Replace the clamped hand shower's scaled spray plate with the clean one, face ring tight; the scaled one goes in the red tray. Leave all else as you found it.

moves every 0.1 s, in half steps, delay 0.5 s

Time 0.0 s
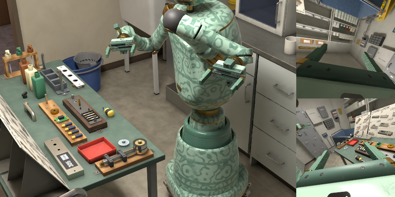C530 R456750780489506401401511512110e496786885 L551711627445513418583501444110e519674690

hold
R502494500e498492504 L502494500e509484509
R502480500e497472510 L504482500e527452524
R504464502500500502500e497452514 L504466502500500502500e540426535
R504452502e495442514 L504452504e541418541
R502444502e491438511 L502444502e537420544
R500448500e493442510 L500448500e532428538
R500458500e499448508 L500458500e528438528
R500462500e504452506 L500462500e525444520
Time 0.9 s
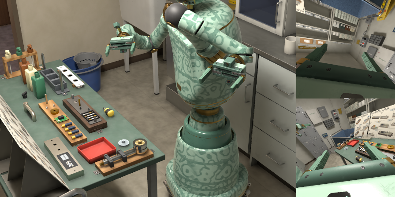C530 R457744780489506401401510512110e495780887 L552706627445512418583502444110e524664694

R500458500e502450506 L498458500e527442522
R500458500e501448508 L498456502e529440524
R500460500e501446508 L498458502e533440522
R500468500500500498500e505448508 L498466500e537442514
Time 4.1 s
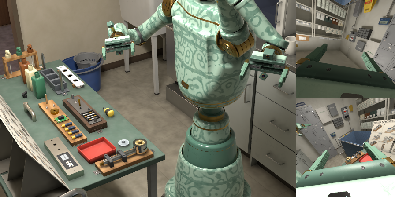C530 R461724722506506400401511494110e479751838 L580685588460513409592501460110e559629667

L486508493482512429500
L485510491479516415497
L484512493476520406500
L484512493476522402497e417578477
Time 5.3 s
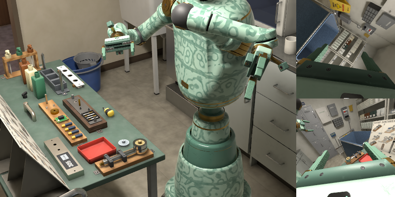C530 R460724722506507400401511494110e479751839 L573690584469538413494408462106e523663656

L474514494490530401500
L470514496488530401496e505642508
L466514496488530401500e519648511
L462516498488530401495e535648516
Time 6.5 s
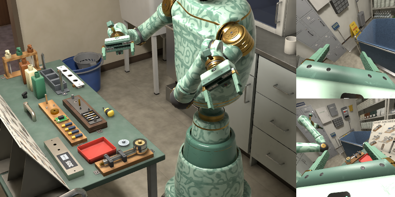C530 R460724722506507400401511494110e479751839 L548701583509531405435574518097e530749663

L384554557466568432500
L390556561468568436495
L394562565472570438500
L397566572476572440500
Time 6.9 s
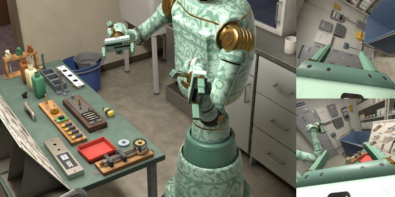C530 R461724722506507400401511494110e479751839 L524712592480504402507600503090e562770667

L405570576480572443500
L413574581486572443495
L425578583492570443500
L436584586500568444497e479406417
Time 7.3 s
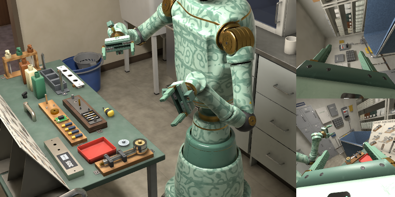C530 R461724722506507400401511494110e479751839 L500725606436505423546582467085e591766657

L452592587506564440500e456426435
L468594588508560434500e433448454
L482596589507560426500e408470472
L494594588503560420500
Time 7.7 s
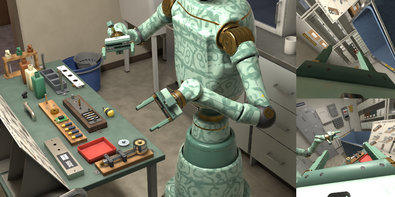C530 R461724722506507400401511494110e479751839 L483741622414528457551559437080e599748637

L505584580497558420500
L512570567489554423500
L515552549484548433500
L514538533481540447500
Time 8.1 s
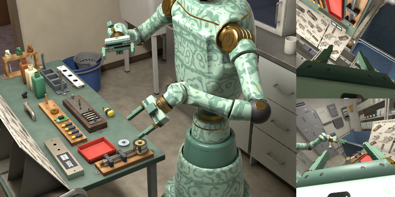C530 R461724722506507400401511494110e479751839 L476766644433574500539535415077e586738627

L511526521484528463500
L507516514488518475500
L503506508493510486500
L502502502496504494500
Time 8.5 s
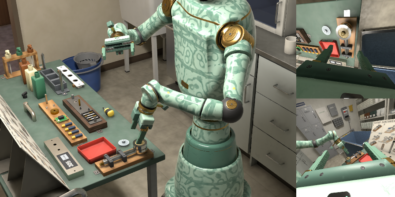C530 R460724722506507400401511494110e479751839 L478781656478597509518513402077e560736629

hold
hold
hold
hold
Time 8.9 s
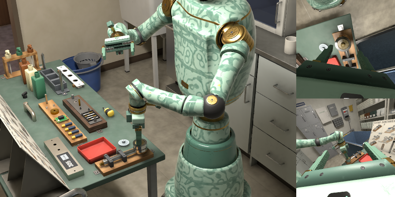C530 R460724722506507400401511494110e479751839 L480785659499600501503501400077e549735633

L503514508500500500495
L505530514500500500492
L505534512
L505530508
L504524504500500500500
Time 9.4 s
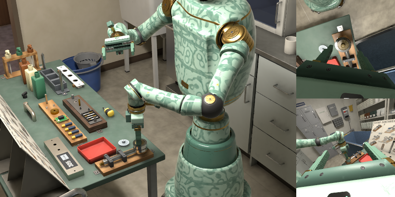C530 R460724722506507400401511494110e479751839 L480785659500600500503500400077e549734633

L502520502
L500512502
L500504500500500500460
L500500500500496500460
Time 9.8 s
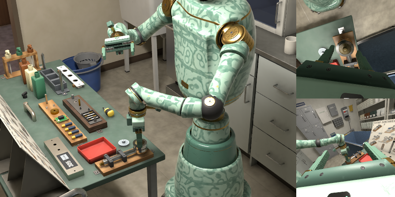C530 R460724722506507400401511494110e479751839 L481792662500600500503500400069e549738635

L500498500500494500460
L500498500500496500490
L500498500500498500490
L500498500500498500490
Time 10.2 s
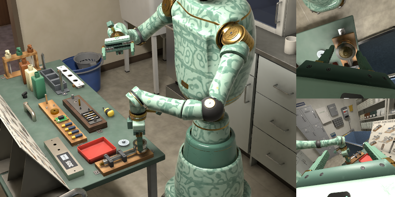C530 R460724722506507400401511494110e479751839 L481795662500600500503500400057e550740636

hold
hold
hold
hold
L500498500500454500500
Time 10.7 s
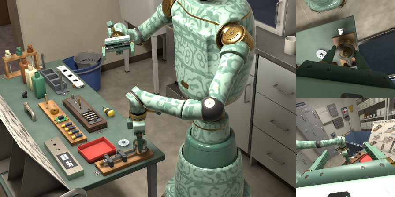C530 R461724722506507400401511494110e479751839 L481795662500600500506500400057e549740636

L500498500500406500500
L500498500498388500500
L500498500498388500500
L500498500498388500500e500498500
L500498500498388500500
L500498500498388500500
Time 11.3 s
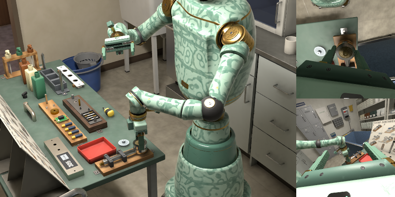C530 R461724722506507400401511494110e479751839 L481795662500600501539500408057e549739635

L500498500498388498500
L500498500500388498500
L500498500500386500500
L500498500500386500500
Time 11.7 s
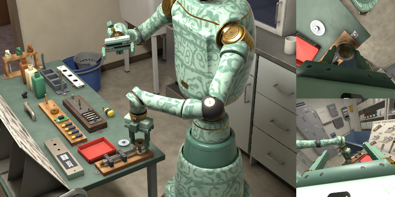C530 R461724722506507400401511494110e479751839 L481795662499600501595501468057e550738635

L500498500500388498500
L500498500500388500500
L500498500500388500500e498498500
L498498500500386500500
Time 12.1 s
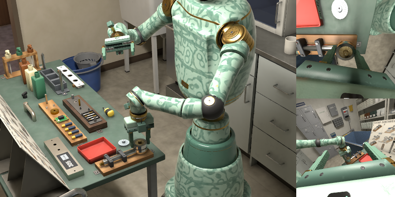C530 R461724722506507400401511494110e479751839 L481795662499600500587501550057e549736634

L498498500500386500500
L498498500500388500500
L500498500498388500500
L500498500498386500500
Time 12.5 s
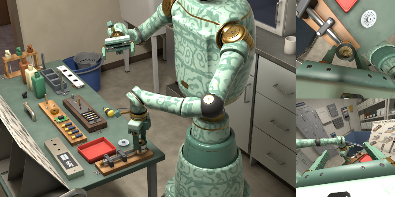C530 R460724722506507400401511494110e479751839 L481795662500600500520500598057e549735633

L498498500498388500500
L498498500498388500500
L498498500498396500500
L500498500500434500500
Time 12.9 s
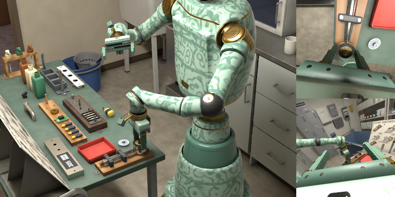C530 R461724722506507400401511494110e479751839 L481795662500600500439500580057e548734633

L500498500500484500511
L500498500500546498500
L500498500500596498500e500512506
L500500502500616500500
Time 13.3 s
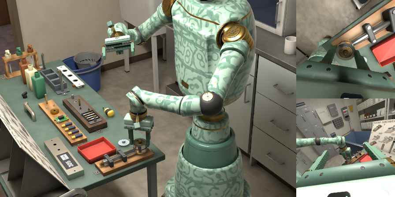C530 R461724722506507400401511494110e479751839 L481795662500600500400500510057e548732632

L502500500500620500500
L502500500500620500500
L502500500500618500500
L500498500500618500500
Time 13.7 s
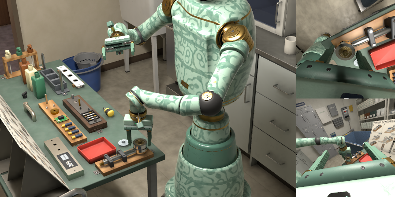C530 R460724722506507400401511494110e479751839 L481794662500600500406500534068e548732632

L500498500500618500500
L500500500502620500500
L502500500500620500500
L502500500500618500500
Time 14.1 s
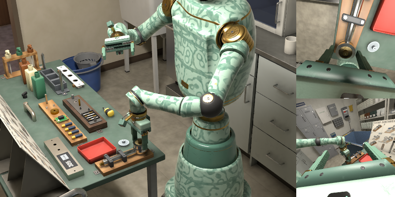C530 R460724722506507400401511494110e479751839 L481794662500600500469500595068e548734633

L500500500500618500500
L500500500500618500500e502512506
L500498500500620500500
L502498502500620500500
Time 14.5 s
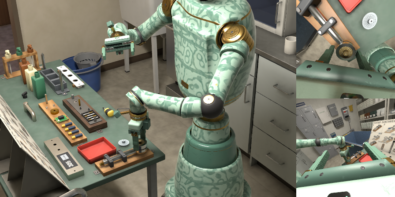C530 R460724722506507400401511494110e479751839 L481794662499600500555500584068e549735633

L502500500500620500500
L500500500500618500500
L500498500500618500500
L500498502502618500500
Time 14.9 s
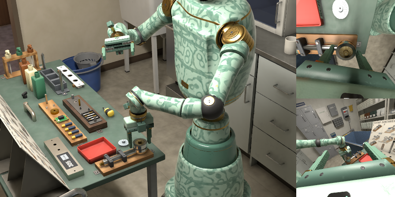C530 R460724722506507400401511494110e479751839 L481794662500600500600500510068e549737634

L502500502502620500500
L502500500500620500500e504512506
L500500500500610500500
L500500500500568500500
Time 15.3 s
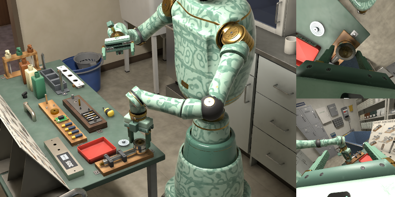C530 R460724722506507400401511494110e479751839 L481794662500600500570500428068e549738635

L500500500500524500500
hold
hold
L502498500500496500480
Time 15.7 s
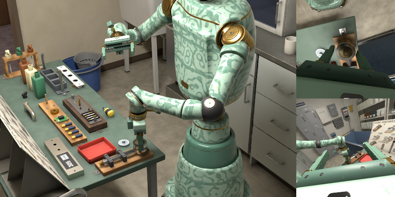C530 R461724722506507400401511494110e479751839 L481794662501600500484500401068e549740636

L502498500500486500500
L500498500500446502500
L500498500500404502500
L500498500500386500500
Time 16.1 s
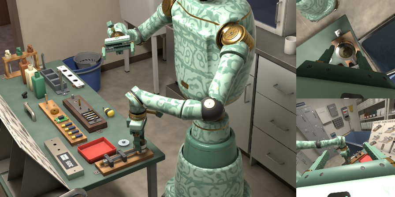C530 R461724722506507400401511494110e479751839 L481794662501600500479500402068e549740636

L500498500500382500500
L500498500498380500500
L500498500498382500500
L500498500498382500500e500498500
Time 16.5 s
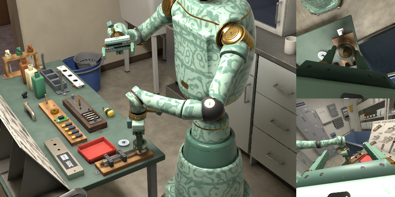C530 R461724722506507400401511494110e479751839 L481794662500600500528500404057e549739636

L500498500498380500500
L500498500498382500500
L500498500498382500500
L500498500500382498500
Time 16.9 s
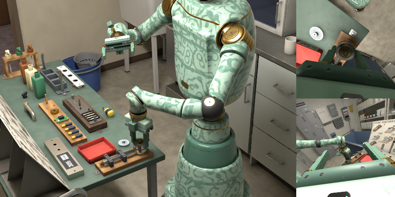C530 R461724722506507400401511494110e479751839 L481794662500600501588501452057e549737634

L500498500500382500500
L500498500500382500500
L500498500500380500500
L500498500500380500500
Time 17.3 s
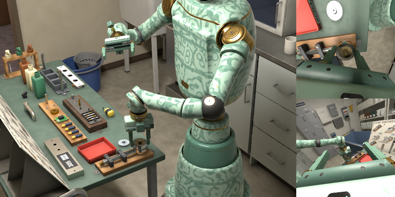C530 R461724722506507400401511494110e479751839 L481794662499600500592501538057e549737634

L500498500500382500500
L500498500500382500500e496498500
L500498500500382500500
L500498500500382500500
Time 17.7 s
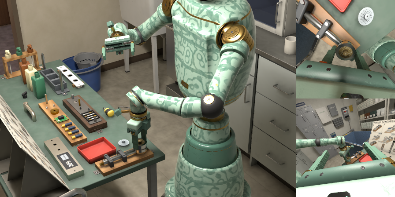C530 R461724722506507400401511494110e479751839 L481794662499600500528500596057e549735633

L500498500500382500500
L500498500498382500500
L500498500498390500500
L500498500500430500500
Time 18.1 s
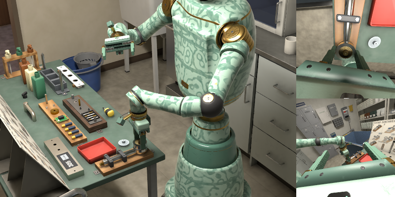C530 R461724722506507400401511494110e479751839 L481794662500600500443500582057e548734633

L500498500500484500511
L500498500500546500500
L500498500500594498500
L500500502500616498500
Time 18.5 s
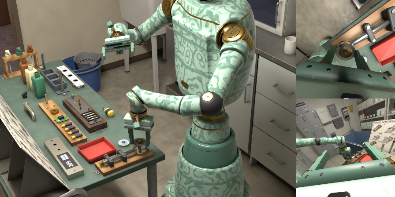C530 R461724722506507400401511494110e479751839 L481794662500600500401500510057e548732632

L500500502500620500500
L502500500500620500500e506514504
L502500498500620500500
L500500500502620500500
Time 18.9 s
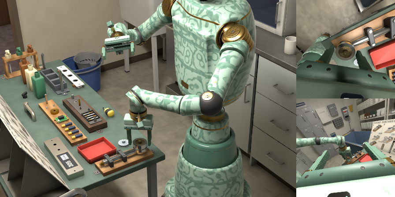C530 R460724722506507400401511494110e479751839 L481794662500600500410500545068e548732632

L500498500502618500500
L502498500500618500500
L502500500500620500500
L500500502500620500500
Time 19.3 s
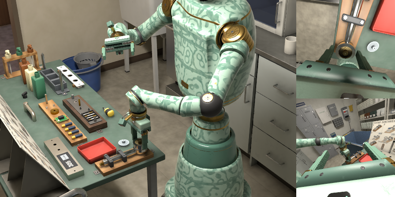C530 R461724722506507400401511494110e479751839 L481794662500600500480500598068e548734633

L500500500500618500500
L502500500500618500500
L502500500500618500500
L500498500500620500500e504512506
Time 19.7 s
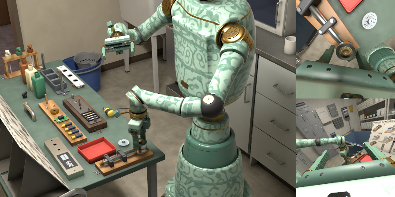C530 R461724722506507400401511494110e479751839 L481794662500600500564500577068e549735633

L500498500502620500500
L502500502502618500500
L500500500500618502500
L500500500500620500500
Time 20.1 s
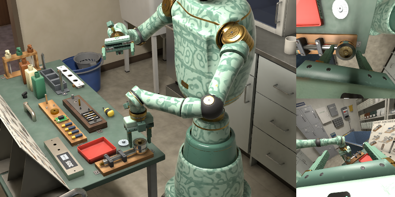C530 R461724722506507400401511494110e479751839 L481794662500600500599500510068e549736634

L502500502500620500500
L502498500502618500500
L500498498502610500500
L500500500500570500500
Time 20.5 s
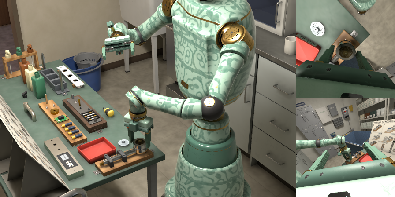C530 R460724722506507400401511494110e479751839 L481794662500600500562500421068e549738635

hold
hold
L500498500500500500500
hold
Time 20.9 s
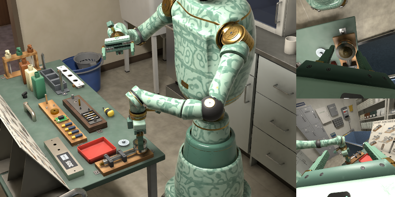C530 R461724722506507400401511494110e479751839 L481794662501600500490501401068e549739636

hold
L502500500500496500480
L502500500500484500500
L500498500500446500500
L500498500500406502500e502500500
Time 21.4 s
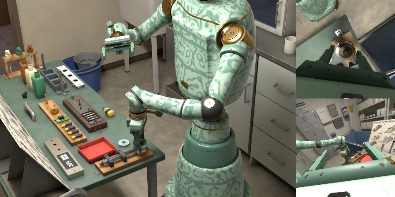C530 R460724722506507400401511494110e479751839 L481794662501600500479500402068e549739636

L500498500498386502500
L500498500498380500500
L500498500500380500500
L500498500498382500500
L500498500498382500500
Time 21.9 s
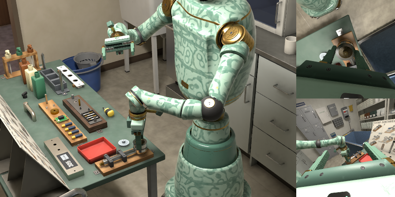C530 R461724722506507400401511494110e479751839 L481794662501600500507500400057e549739636

L500498500498382500500
L500498500500382500500
L500498500500382500500
L500498500500382498500e496498500
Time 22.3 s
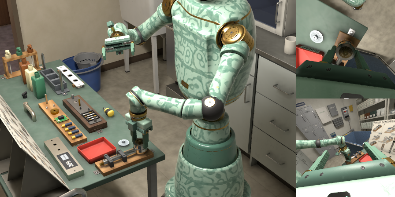C530 R461724722506507400401511494110e479751839 L481794662500600501582501443057e549738635

L500498500500380498500
L500498500500380500500
L500498500500382500500
L500498500500382500500
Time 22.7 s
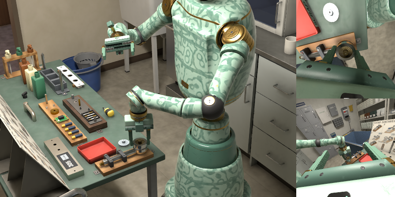C530 R461724722506507400401511494110e479751839 L481794662499600500593501538057e549736634

L500498500500382500500
L498498500500382500500
L498498500500382500500
L498498500500382500500
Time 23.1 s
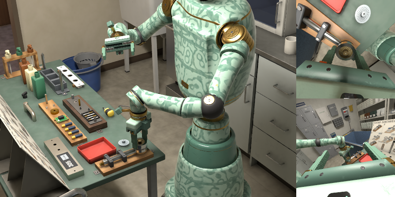C530 R461724722506507400401511494110e479751839 L481794662499600500529500596057e549735633

L500498500500382500500
L500498500498380500500e496496500
L500498500498390498500
L498498500500432498500
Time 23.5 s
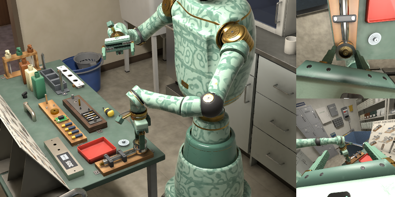C530 R461724722506507400401511494110e479751839 L481794662500600500453500588057e548733632

L498498500500484500511
L500498500500546498500
L500498500500594498500
L500500500500616500500
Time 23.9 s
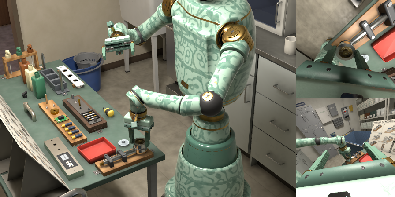C530 R461724722506507400401511494110e479751839 L481794662500600500402500519057e548732632

L502500500500620500500
L502498502500620500500
L500498502500620500500
L500500500500618500500
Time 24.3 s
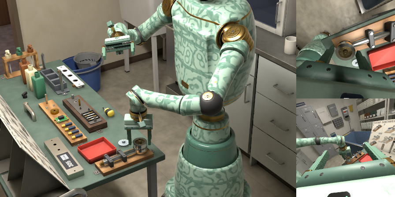C530 R460724722506507400401511494110e479751839 L481794662500600500403500524068e548732632

L502500500500618500500e504514506
L502500500500620500500
L500500500500618500500
L500500500500618500500
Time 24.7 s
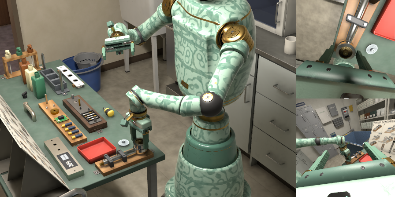C530 R460724722506507400401511494110e479751839 L481793662500600500469500595068e548733632

L502500500500620500500
L502498500500620500500
L500498500500618500500
L500500500500618500500
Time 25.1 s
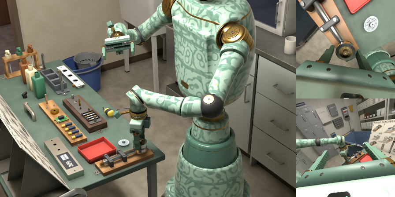C530 R461724722506507400401511494110e479751839 L481794662499600500545500589068e549735633

L502500500500618500500e502512506
L502500500500618500500
L500498500500620500500
L500500502502620500500
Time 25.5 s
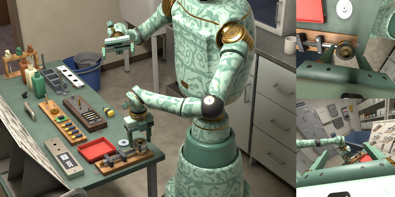C530 R461724722506507400401511494110e479751839 L481793662500600500598500521068e549736634

L500500502502618500500
L502500500500618500500
L502498500500612500500
L500498500500570500500
